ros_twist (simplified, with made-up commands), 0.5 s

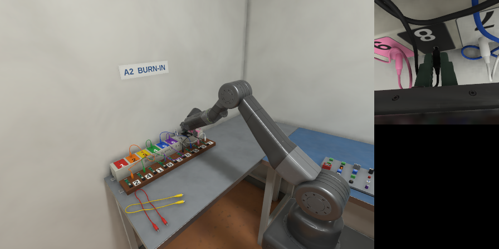R 863 -97 902, 69 -17 -70, 24 97 1, 11. Base. Camera 4 563 1406, 72 -57 -39, -64 -76 -7

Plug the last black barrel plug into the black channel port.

twist: {linear: {x: -0.001, y: 0.001, z: -0.025}, angular: {x: 0.00, y: 0.00, z: 0.00}}
gripper: {position: 0.000}
cmd_vel: {linear: {x: 0.000, y: 0.000}, angular: {z: 0.000}}
